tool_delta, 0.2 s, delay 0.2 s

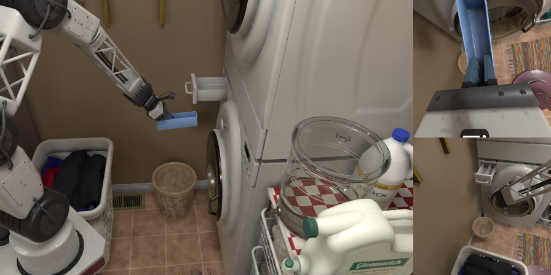R -116 900 1191, 65 75 9, 12 1 -99, 12. Camera 1767, 3 64 77, 100 -5 0

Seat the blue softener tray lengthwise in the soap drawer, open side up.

R570459439499485500503
